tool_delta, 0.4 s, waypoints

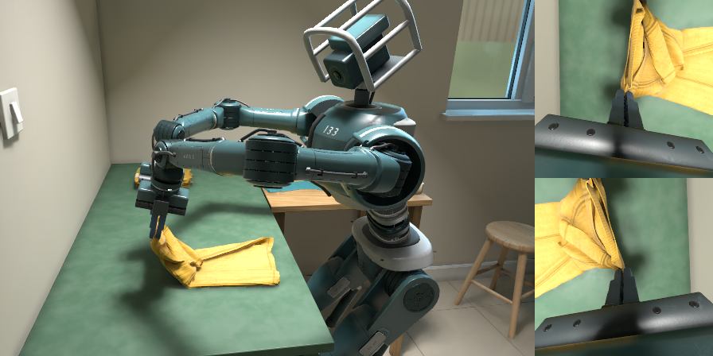R -283 475 1089, -18 97 -17, -96 -21 -16, 2. L -250 472 950, -24 96 10, 96 23 13, 3. Base. Camera 616, 1 33 95, 100 -3 0

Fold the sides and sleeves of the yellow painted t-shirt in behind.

R495527530493500500501 L496472530507500500501 B500500500
